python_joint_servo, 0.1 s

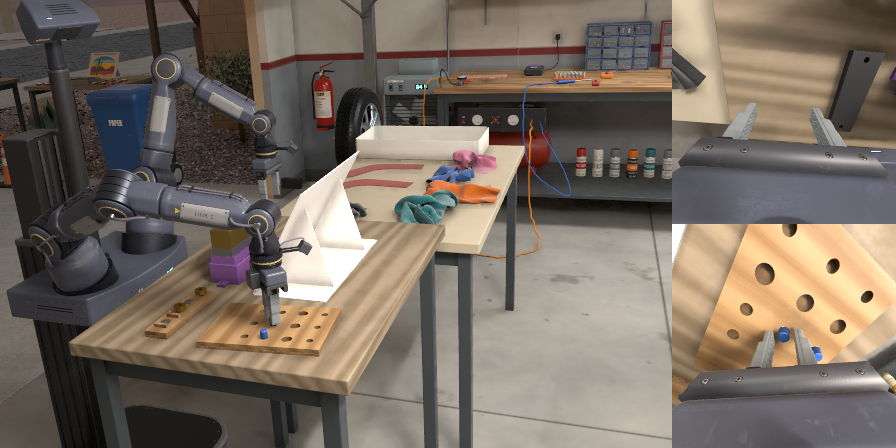R joints 11 60 25 47 -43 80 -33, 651 -253 38, 0 0 -100, 70 -71 0, 27. L joints -4 7 -24 109 -19 59 -11, 363 368 112, 0 0 -100, 0 -100 0, 74. Torso joints 510. Base. Camera 1300 -1497 723, -34 88 -33, 94 34 -6
right.servo_j([0.198, 1.053, 0.437, 0.816, -0.744, 1.391, -0.582])
right.gripper.move(0.027)
left.servo_j([-0.065, 0.115, -0.427, 1.909, -0.329, 1.022, -0.198])
left.gripper.move(0.074)
torso.move(0.510)
base.move(0.000, 0.000, 0.000)

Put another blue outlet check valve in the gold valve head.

right.servo_j([0.214, 1.060, 0.480, 0.817, -0.782, 1.401, -0.570])
right.gripper.move(0.000)
